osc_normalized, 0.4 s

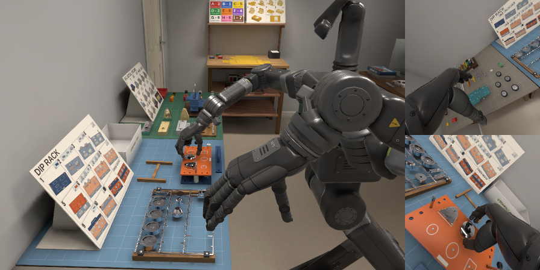R 453 -286 75, 0 0 -100, 96 27 0, 50, tips 15 15 125, 23 79 126, 6 79 125, -10 40 65, -21 39 59. L 304 472 371, 0 0 -100, -100 0 0, 96, tips 15 12 123, 21 -106 124, 4 -106 125, -13 -107 122, -28 -104 102. Base. Camera 365 869 687, 3 -91 -42, -100 -3 0

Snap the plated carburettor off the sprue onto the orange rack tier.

[0.002, 0.001, 0.016, 0.000, 0.000, 0.000, -0.04, -0.001, 0.018, -0.001, 0.001, -0.002, -0.001, 0.000, -0.010, -0.001, 0.000, 0.000, 0.000, 0.000, 0.000, 0.000, 0.000, 0.000, 0.000, 0.000, 0.000, 0.000, -1.00, 0.000, 0.000, 0.000, 0.000, 0.000, 0.000, 0.000, 0.000, 0.000, 0.000, 0.000, 0.000, 0.000, 0.000, 0.000, 0.000, 0.000, 0.000]
